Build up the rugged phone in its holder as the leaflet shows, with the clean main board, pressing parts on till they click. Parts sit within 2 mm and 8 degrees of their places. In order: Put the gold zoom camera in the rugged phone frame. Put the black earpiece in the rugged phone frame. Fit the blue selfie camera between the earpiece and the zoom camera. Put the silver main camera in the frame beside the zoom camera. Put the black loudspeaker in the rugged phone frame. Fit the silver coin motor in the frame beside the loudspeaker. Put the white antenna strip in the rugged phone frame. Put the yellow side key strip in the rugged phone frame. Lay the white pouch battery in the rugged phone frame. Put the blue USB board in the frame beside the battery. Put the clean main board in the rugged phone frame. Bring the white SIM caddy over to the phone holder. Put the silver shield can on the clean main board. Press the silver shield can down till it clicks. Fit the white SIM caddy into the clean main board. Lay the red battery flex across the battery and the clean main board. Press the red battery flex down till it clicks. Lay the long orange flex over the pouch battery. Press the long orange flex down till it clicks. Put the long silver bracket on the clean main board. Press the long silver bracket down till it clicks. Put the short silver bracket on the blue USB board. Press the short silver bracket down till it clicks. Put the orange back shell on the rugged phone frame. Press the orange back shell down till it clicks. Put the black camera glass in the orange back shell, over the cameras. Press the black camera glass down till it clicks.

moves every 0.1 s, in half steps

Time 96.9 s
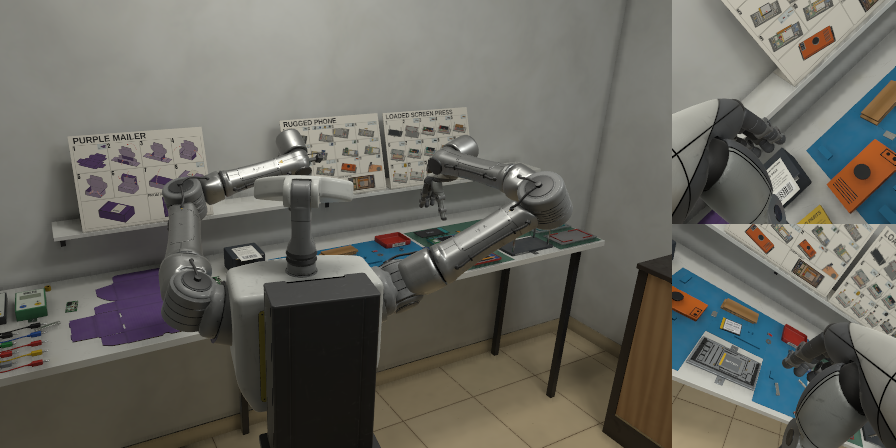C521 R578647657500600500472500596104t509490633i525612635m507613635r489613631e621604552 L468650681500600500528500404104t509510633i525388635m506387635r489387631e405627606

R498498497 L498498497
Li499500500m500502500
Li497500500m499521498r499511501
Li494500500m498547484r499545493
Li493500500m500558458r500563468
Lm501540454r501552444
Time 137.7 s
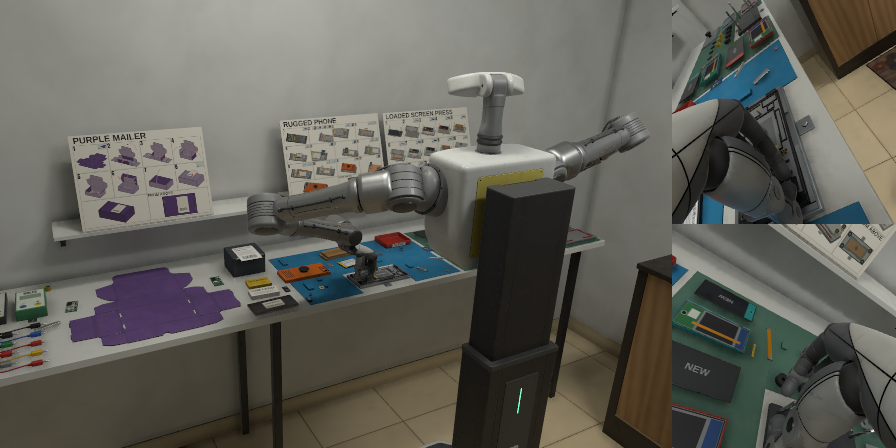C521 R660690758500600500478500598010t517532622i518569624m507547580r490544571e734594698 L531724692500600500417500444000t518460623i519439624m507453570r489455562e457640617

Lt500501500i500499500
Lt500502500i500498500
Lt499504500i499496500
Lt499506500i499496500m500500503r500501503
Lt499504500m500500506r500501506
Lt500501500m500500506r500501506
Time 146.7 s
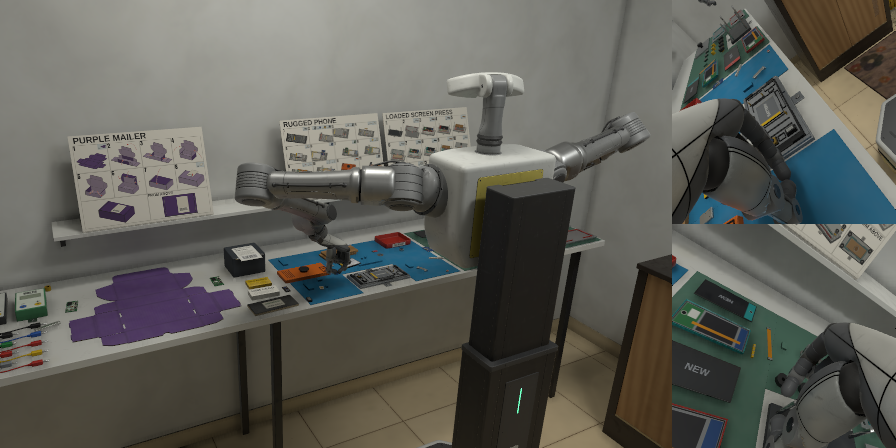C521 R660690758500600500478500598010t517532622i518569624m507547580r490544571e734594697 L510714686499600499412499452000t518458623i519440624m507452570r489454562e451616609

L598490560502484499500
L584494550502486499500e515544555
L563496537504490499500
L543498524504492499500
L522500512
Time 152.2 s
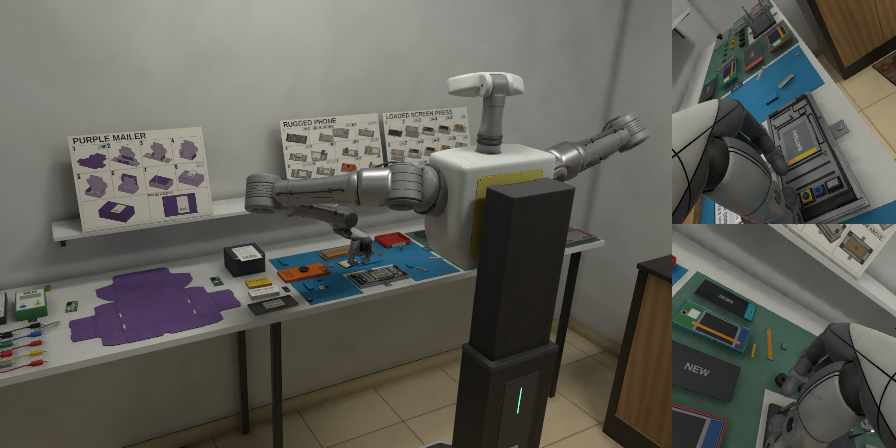C521 R660690758500600500478500598010t517532622i518569624m507547580r490544571e734594697 L526713699500600500417500444004t517464622i519434624m507453580r489457571e455627623

L508494512t500502500i500498500
L520492530500498500500
L534492554500496500500e521512556
L546492573500494500500t500501500i499499500e531516575
L557492589502492499500
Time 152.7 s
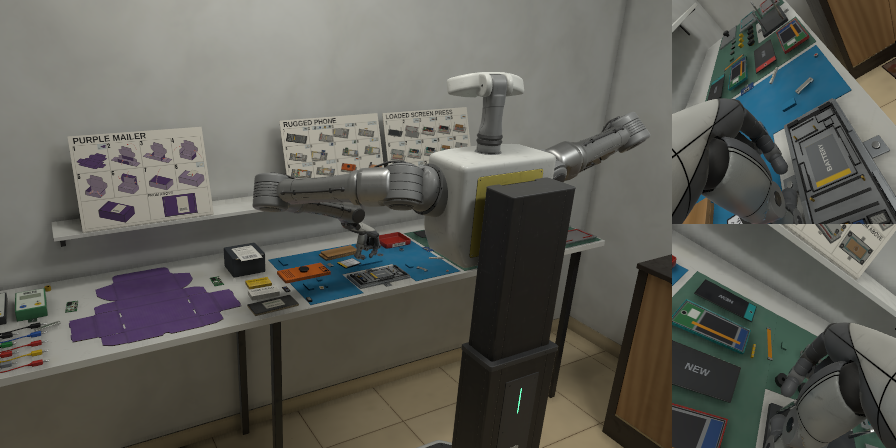C521 R660690758500600500478500598010t517532622i518569624m507547580r490544571e734594697 L534711712500600499419499441007t517466622i518432624m507453580r489457571e459629634

L563496598502492499500
L567496604502492499500
L567496604503492501500
L564498604503492501500
L564502604503490501500
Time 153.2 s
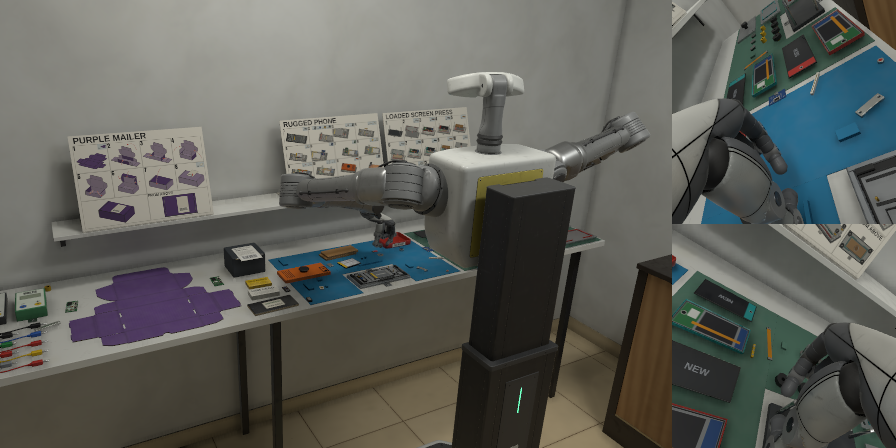C521 R660690758500600500478500598010t517532622i518569624m507547580r490544571e734594697 L550711737500600499423500436007t517466622i518432624m507453580r489457571e475635657

L564502604503490501500e588512585
L565504601503492501500
L559506593503492501500
L549508578503494501500
L535510556504496499500
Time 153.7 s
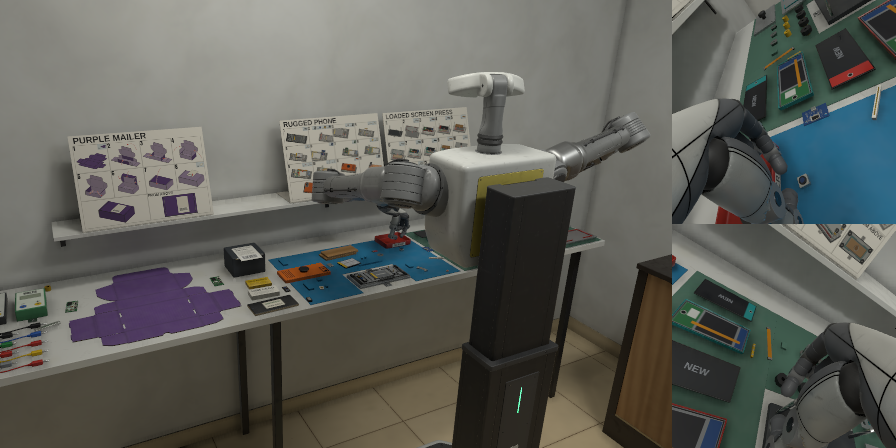C521 R660690758500600500478500598010t517532622i518569624m507547580r490544571e734594697 L566713762500600498428499431007t517466622i518432624m507453580r489457571e498638677

L522512536504496499500
L508508516
hold
hold
hold
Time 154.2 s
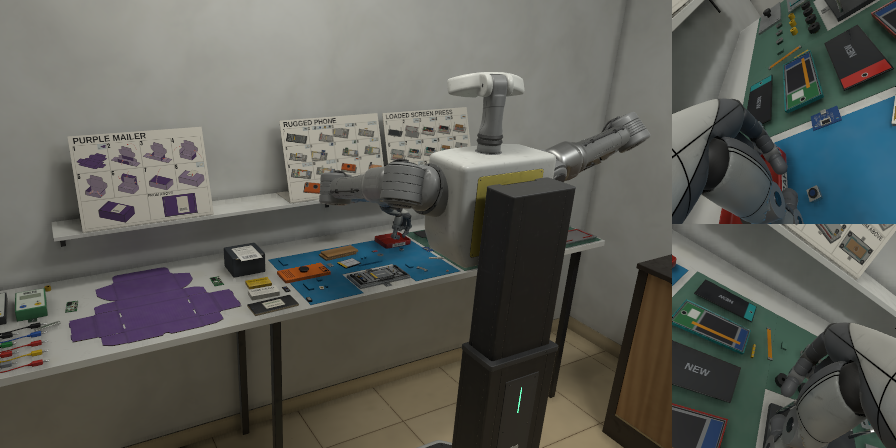C521 R660690758500600500478500598010t517532622i518569624m507547580r490544571e734594697 L569715768500600500429500430007t517466622i518432624m507453580r489457571e504640679

hold
hold
L503510493
L507522488500498500500
L508532487
L506534491
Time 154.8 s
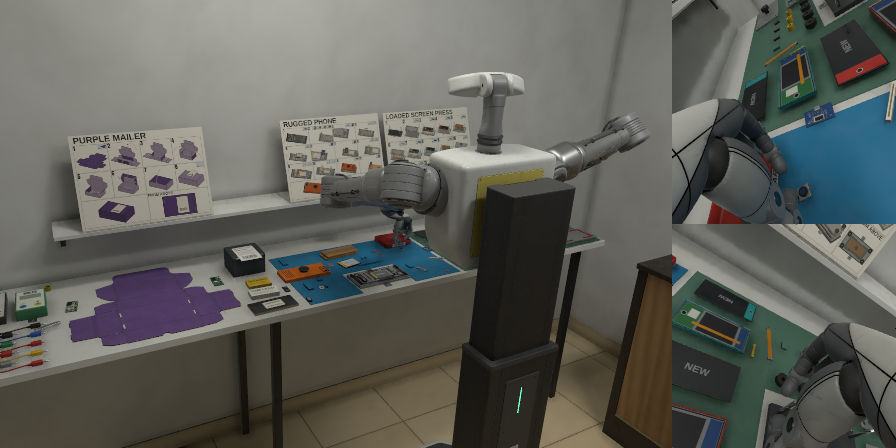C521 R660690758500600500478500598010t517532622i518569624m507547580r490544571e734594697 L570719767500600500429500429007t517466622i518432624m507453580r489457571e505643679

L504532495
L502528496
L499520496e515508504
L498512497
hold
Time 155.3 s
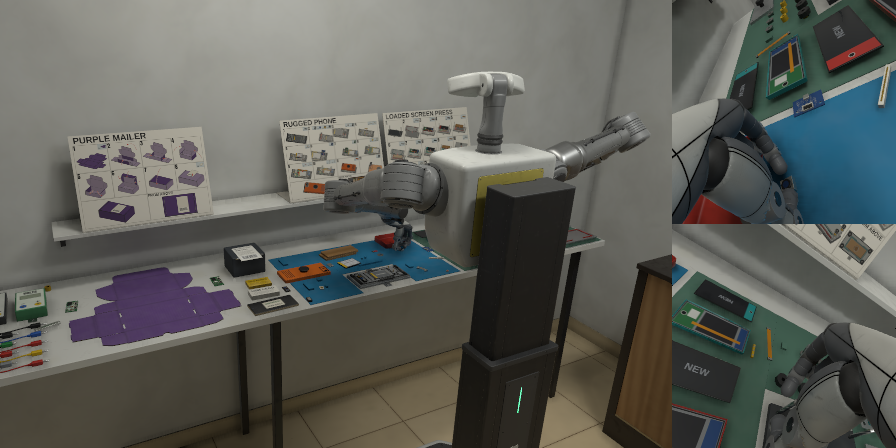C521 R660690758500600500478500597010t517532622i518569624m507547580r490544571e734594697 L570727766500600500429500429007t517466622i518432624m507453580r489457571e508646679

hold
L501498497
hold
Lt500498500i500502500
Lt501495500i501505500
Lt501495500
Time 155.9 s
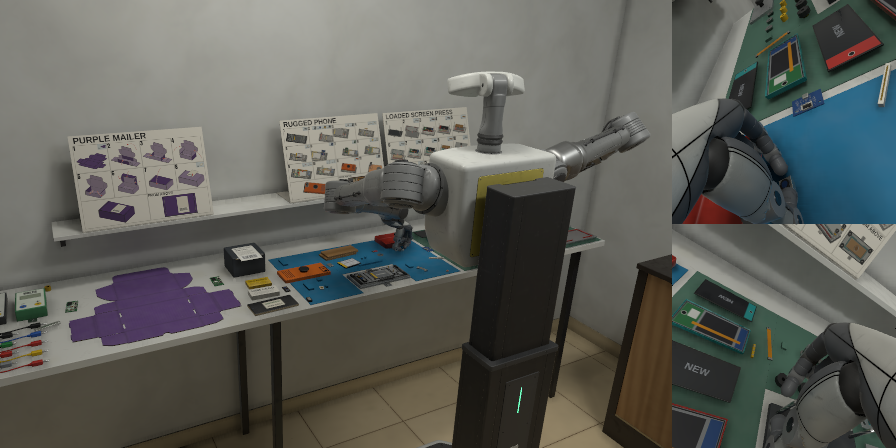C521 R660690758500600500478500598010t517532622i518569624m507547580r490544571e734594697 L570727766500600500429500429005t517464622i518434624m507453580r489457571e508646679

Lt501495500i501505500
Lt501495500i500505500
Lt500499499i500501499
Lt500496498i500504497m500500499r500500499
Lt501495498i501505497m500500496r500500497
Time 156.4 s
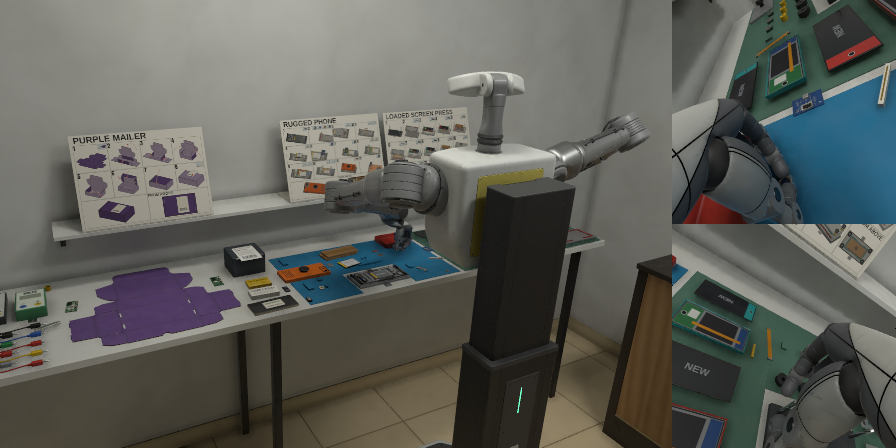C521 R660690758500600500478500598010t517532622i518569624m507547580r490544571e734594697 L570727766500600500429500429000t518461622i519437624m507453580r489457571e508646679

hold
Lm500500497r500500497
L499498496t500495498m500500497r500500497
Lt500495498m500500497r500500497
hold
Lm500500497r500499497
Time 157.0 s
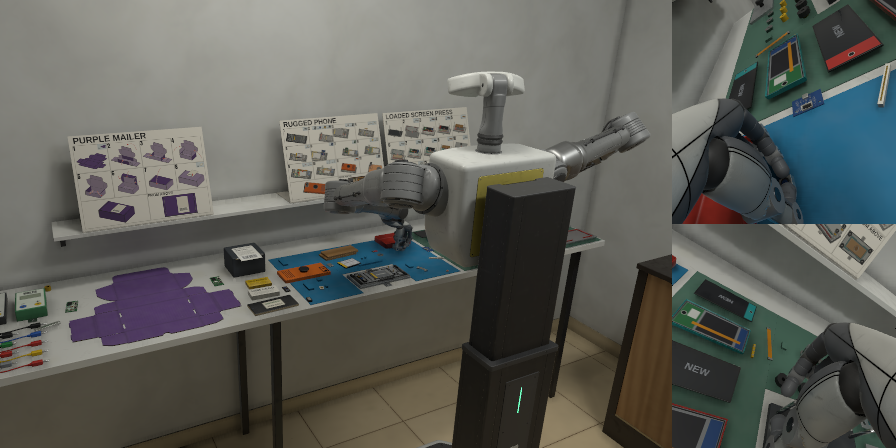C521 R660690758500600500478500598010t517532622i518569624m507547580r490544571e734594697 L570727766500600500429500429000t518461622i519437624m507453573r489457565e508646679

hold
hold
L498496497t500495499m500499498r500499498
hold
hold
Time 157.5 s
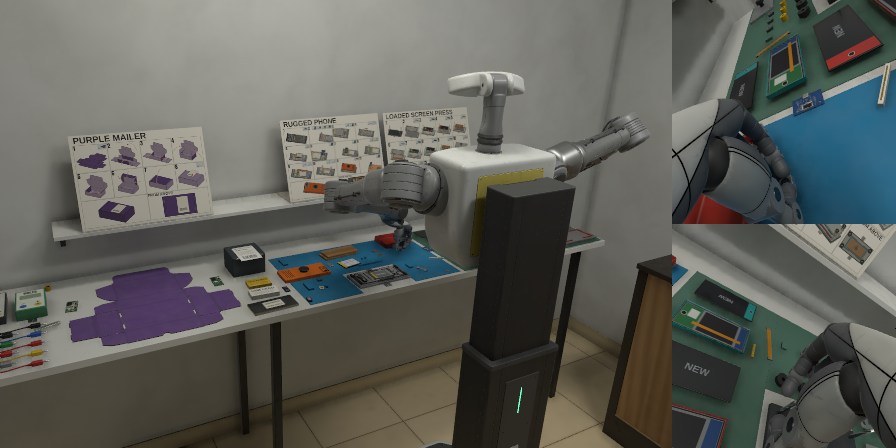C521 R660690758500600500478500598010t517532622i518569624m507547580r490544571e734594697 L570727766500600500429500429000t518461623i519437624m507452570r489455562e508646678

hold
L499480496
L495460489
L475452466500502500500
L455456439500506500500
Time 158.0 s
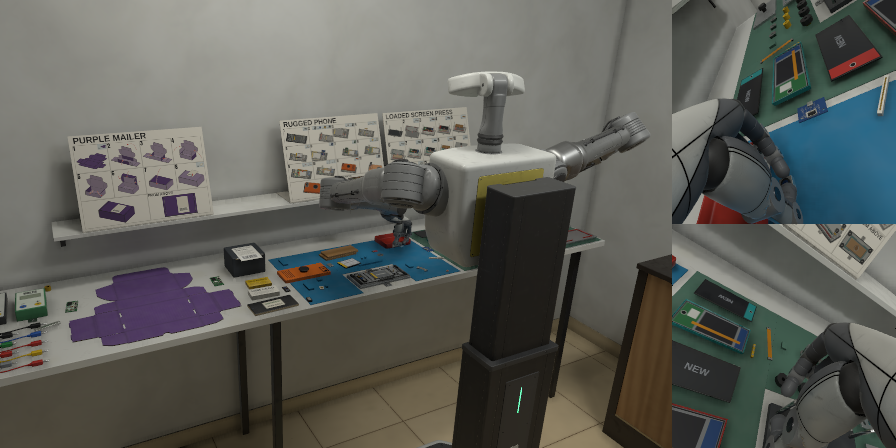C521 R660690758500600500478500597010t517532622i518569624m507547580r490544571e734594697 L568720764500600500429500430000t518461623i519437624m507452570r489455562e502643677

L436466415500508500500
L426474403498508501500e404472439
L422482398497508499500e408472431
L421486396497510499500e414470425
L423490395497510499500e422470422
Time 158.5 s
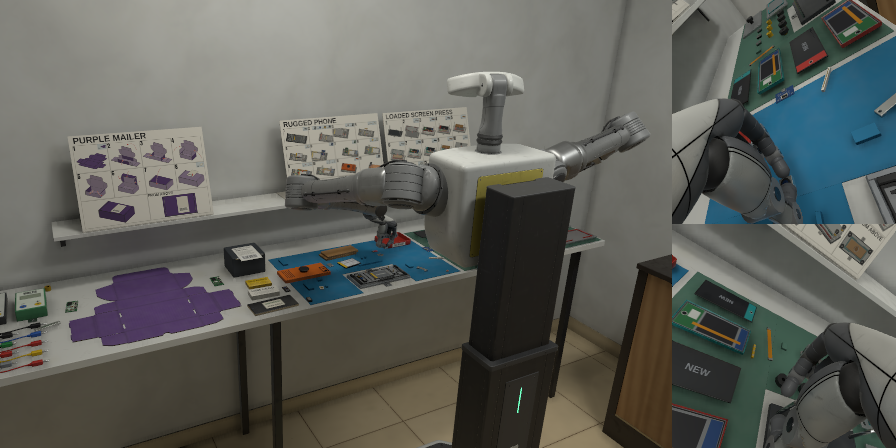C521 R660690758500600500478500597010t517532622i518569624m507547580r490544571e734594697 L550714740499600501424500435000t518461623i519437624m507452570r489455562e477637659

L421490396497510499500
L421494396497510499500
L422496398497510499500
L430498405497510499500
L438498418497508499500
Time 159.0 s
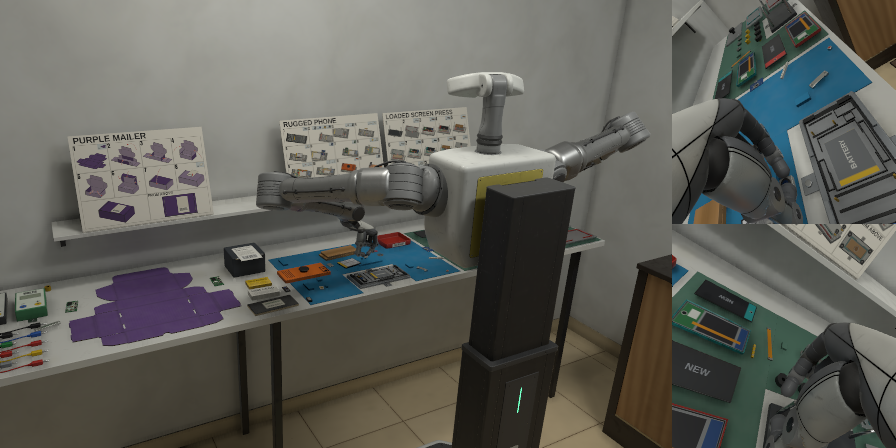C521 R660690758500600500478500597010t517532622i518569624m507547580r490544571e734594697 L532712717499600501419500441000t518461623i519437624m507452570r489455562e460629636

L455498439497506499500t500495497i500504498r500499500
L468500456497504499500
L484500477
L493500490
hold
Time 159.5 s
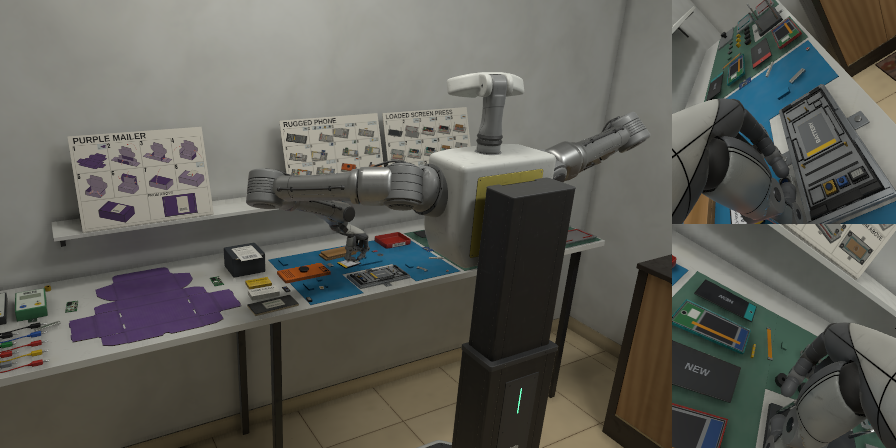C521 R660690758500600500478500598010t517532622i518569624m507547580r490544571e734594697 L523712705500600500417500444000t518461622i519437624m507452570r489454562e456624627

hold
L506510494
L508522490
L507532488
L505536489
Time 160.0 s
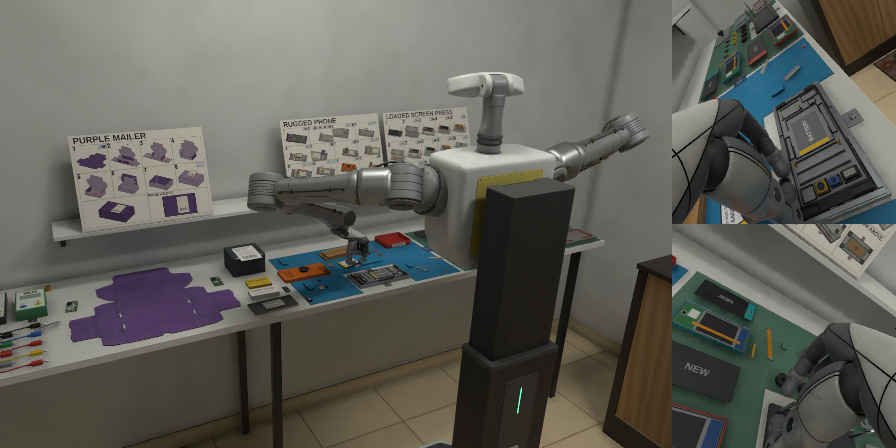C521 R660690758500600500478500598010t517532622i518569624m507547580r490544571e734594697 L524715704500600500417500444000t518461622i519437624m507452570r489454562e456628627

L503534493
L501528494
L501520497t500495499i501505498
L501512497
L502506499
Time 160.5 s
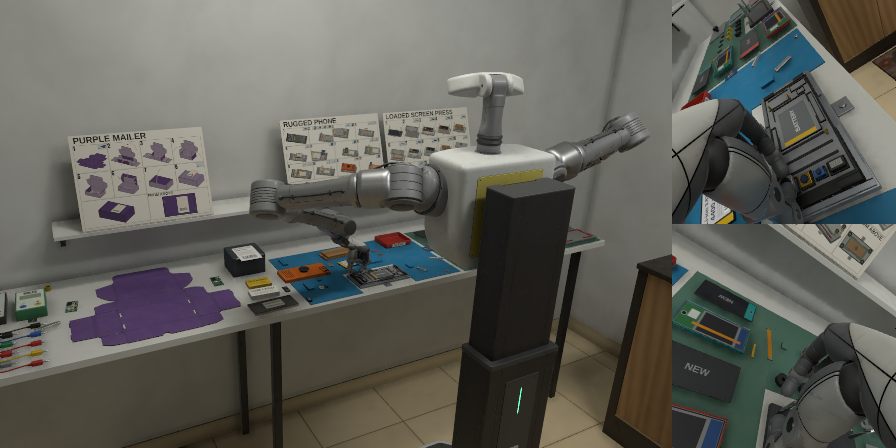C521 R660690758500600500478500598010t517532622i518569624m507547580r490544571e734594697 L525723703500600500417500444000t518461622i519437624m507452570r489454562e457633627

L502502499t500495498
L500502500t500495498
L497500499t500495498
L496500498t500495498
L495500496t500495498
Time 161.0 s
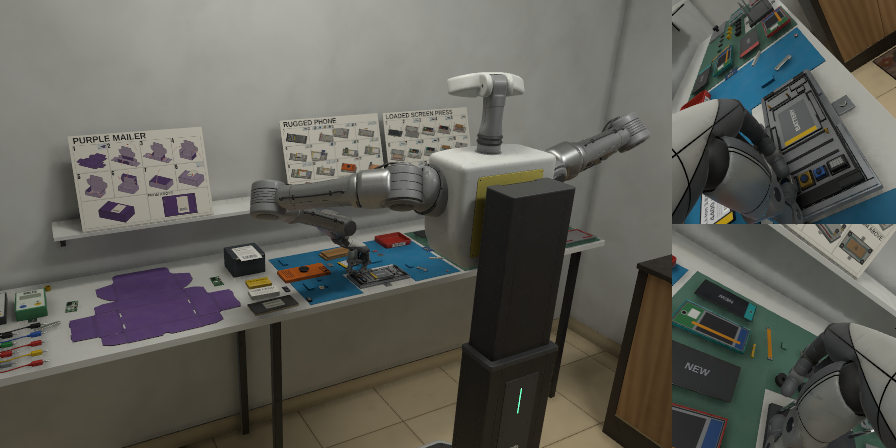C521 R660690758500600500478500598010t517532622i518569624m507547580r490544571e734594697 L525723704500600500417500444000t518461622i519437624m507452570r489454562e458633627

L496500493t500495498
L497500492t500495498
L503500493t500495498
Lt500495498
L505498497t500495498
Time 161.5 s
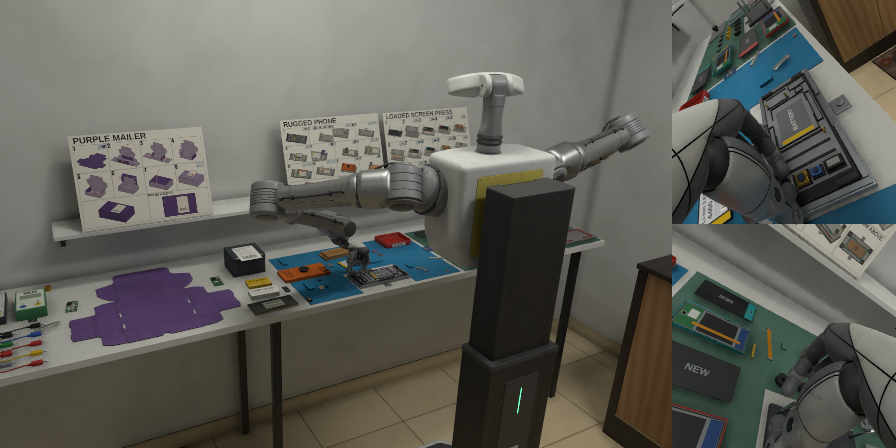C521 R660690758500600500478500598010t517532622i518569624m507547580r490544571e734594697 L525724703500600500417500444000t518461622i519437624m507452570r489454562e457633627

L504498499t500495498
L503498501t500495498
L501498502t500494498
L498500501t500494498
Lt500494498
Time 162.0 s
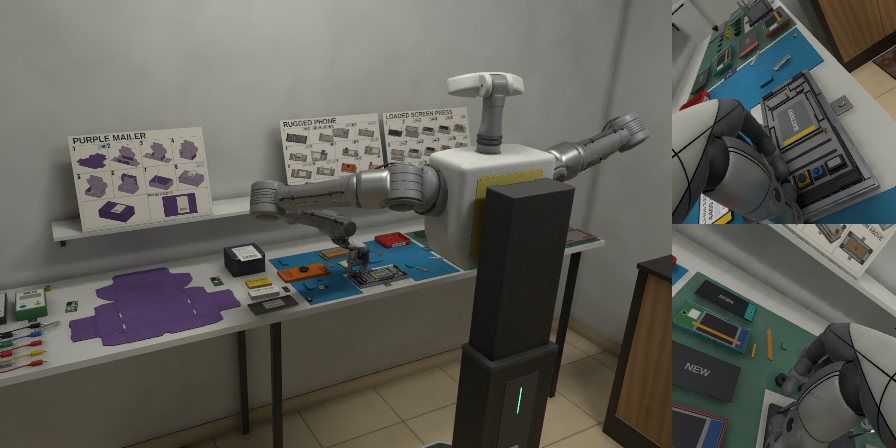C521 R660690758500600500478500598010t517532622i518569624m507547580r490544571e734594697 L525724703500600500417500444001t518462622i519438624m507452570r489454562e458633627

L499500498t500494498
L499502496t500494498
Lt500494498
Lt500494498
Lt500494498
Lt500494498
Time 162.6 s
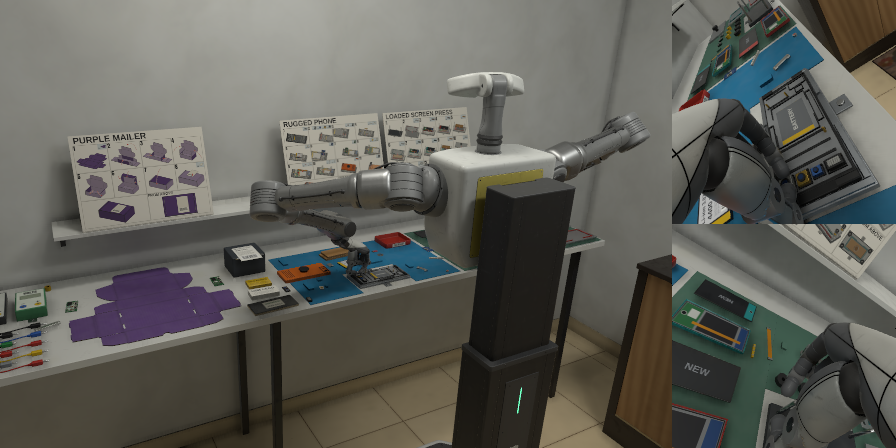C521 R660690758500600500478500598010t517532622i518569624m507547580r490544571e734594697 L525724703500600500417500444001t518461622i519438624m507452570r489454562e458633627

Lt500496499i501503499
Lt500499500i500501500
Lt500501500i500499500
hold
L499500498t500502500i500498500
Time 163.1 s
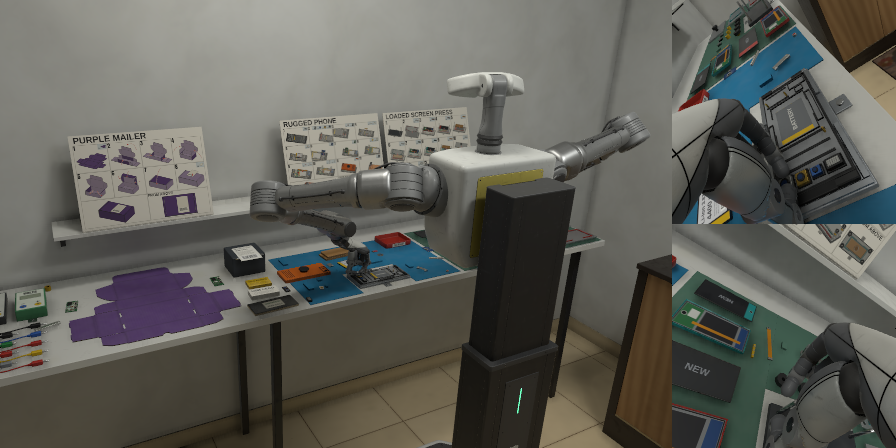C521 R660690758500600500478500598010t517532622i518569624m507547580r490544571e734594697 L525724703500600500417500444002t518462622i519437624m507452570r489454562e458633627

Le502492511
Lt500502500i500498500
L501498497m500501504r500501504
L501496497i499499500m500500506r500501506
L501486497m500501508r500501506
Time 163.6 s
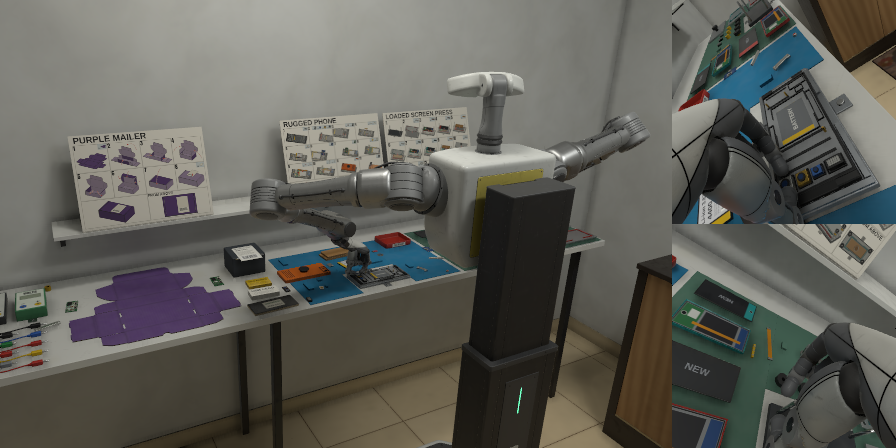C521 R660690758500600500478500598010t517532622i518569624m507547580r490544571e734594697 L525724703500600500417500444004t517464622i519434624m507453574r489455566e458632628

L499474498m500500506r500501505
L495460503m500501504r500501504
L492452510499502498500m500500502
L490456514
L490466514500500500500
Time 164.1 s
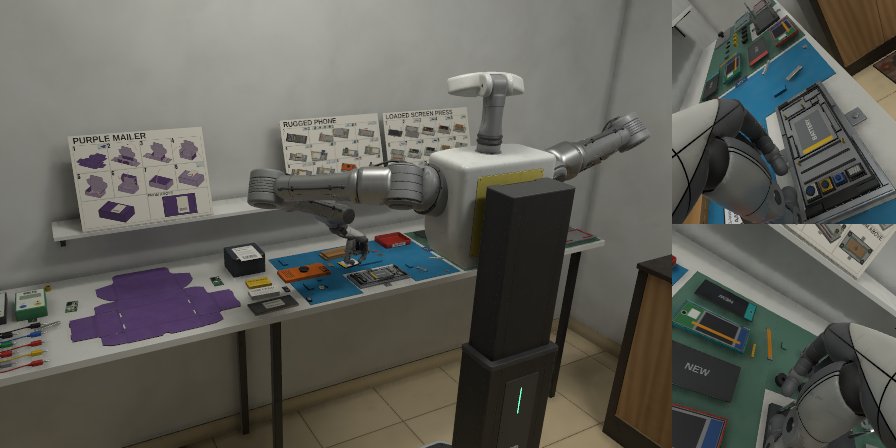C521 R660690758500600500478500598010t517532622i518569624m507547580r490544571e734594697 L523714706500600500417500445004t517464622i518434624m507454579r489456571e457625629

L493480507
L497492499
hold
hold
L487494484t500502500i500498500
L472492466
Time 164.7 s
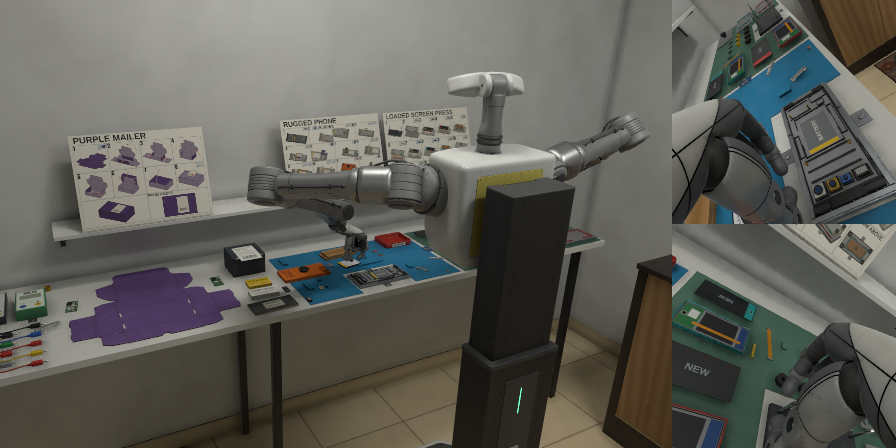C521 R660690758500600500478500598010t517532622i518569624m507547580r490544571e734594697 L522712706500600500417500444005t517465622i518434624m507453580r489456571e456622628

L453492445
L437494427
L422496412
L417500404499502498500
L416504402
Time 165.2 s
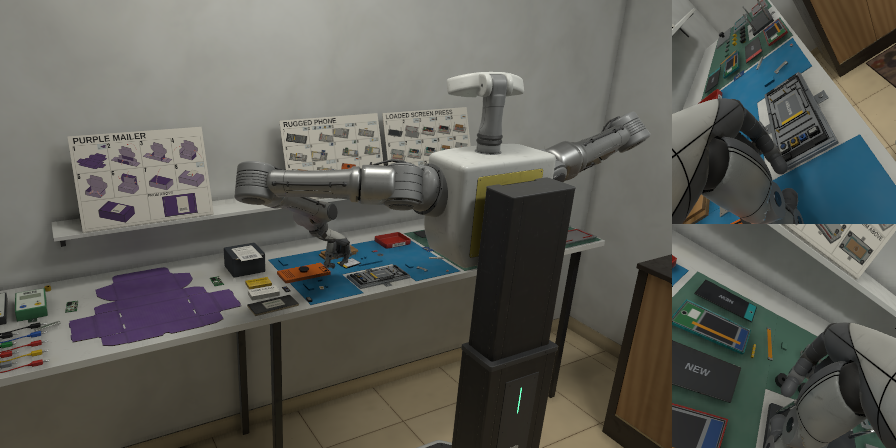C521 R660690758500600500478500598010t517532622i518569624m507547580r490544571e734594697 L505711687500600500417500445007t517466622i518432624m507453580r489456571e451614607

L416506402e497466416
L422510412e501472425
L433514425e503482443
L452516446498502501500
L468516463
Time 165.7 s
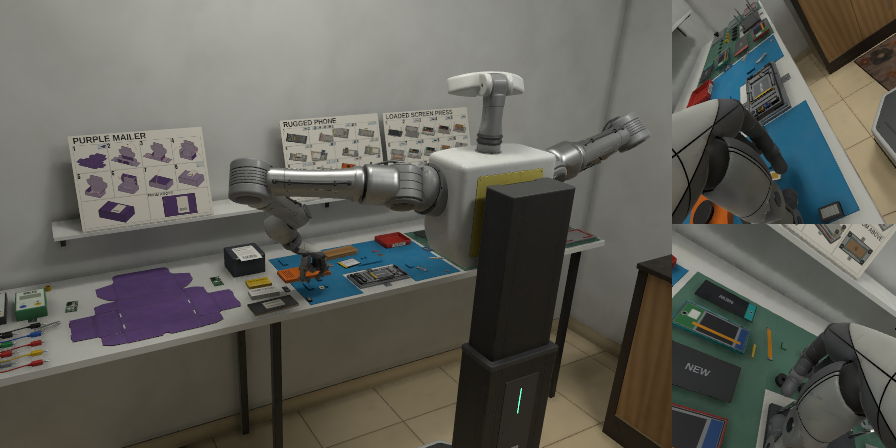C521 R660690758500600500478500598010t517532622i518569624m507547580r490544571e734594698 L487713667501600501416501445007t517466622i518432624m507453580r489456571e451608588

L485512481
L496504493
hold
hold
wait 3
L503500501
